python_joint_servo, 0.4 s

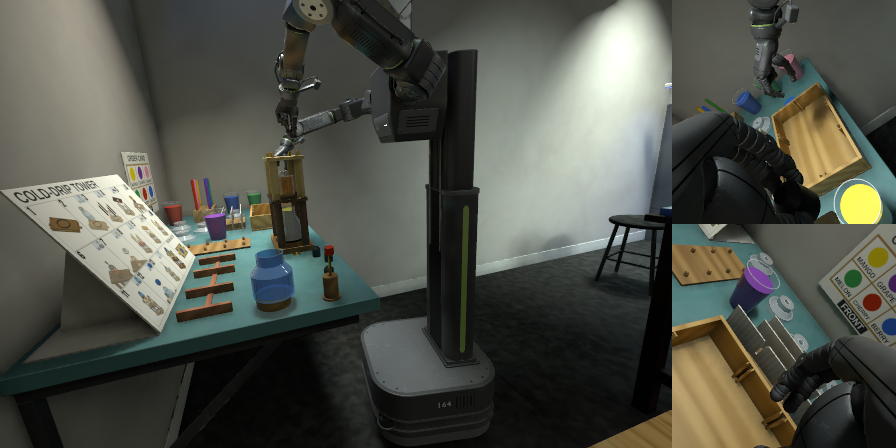R joints 107 79 -123 102 98 -37 -13, 503 -371 955, 1 0 -100, 87 49 0, 33, tips 13 17 104, 20 62 105, 6 62 105, -8 34 55, -18 33 50. L joints 123 27 -111 116 105 -37 14, 415 -40 1101, 0 -1 -100, -33 94 -1, 16, tips 13 -23 104, 21 -52 105, 4 -52 106, -9 -36 47, -18 -35 43. Torso joints 743. Base. Camera 368 1024 1032, -7 -97 -24, -99 9 -7
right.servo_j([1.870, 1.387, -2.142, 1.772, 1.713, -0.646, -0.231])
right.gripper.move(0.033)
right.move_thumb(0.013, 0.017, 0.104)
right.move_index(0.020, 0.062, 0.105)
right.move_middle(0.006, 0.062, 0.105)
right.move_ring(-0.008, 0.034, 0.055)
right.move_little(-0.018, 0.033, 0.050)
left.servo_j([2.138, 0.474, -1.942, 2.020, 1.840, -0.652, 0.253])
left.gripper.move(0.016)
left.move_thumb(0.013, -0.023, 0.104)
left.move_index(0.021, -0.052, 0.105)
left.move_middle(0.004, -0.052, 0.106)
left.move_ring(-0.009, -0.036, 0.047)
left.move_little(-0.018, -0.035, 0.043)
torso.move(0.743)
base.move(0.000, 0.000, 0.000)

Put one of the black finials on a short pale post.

right.servo_j([1.873, 1.385, -2.143, 1.777, 1.704, -0.649, -0.218])
right.move_thumb(0.013, 0.016, 0.105)
right.move_little(-0.018, 0.033, 0.049)
left.servo_j([2.138, 0.482, -1.943, 2.025, 1.839, -0.650, 0.251])
left.gripper.move(0.002)
left.move_thumb(0.015, -0.040, 0.099)
left.move_index(0.019, -0.043, 0.102)
left.move_middle(0.004, -0.042, 0.101)
base.move(0.014, -0.062, 0.172)
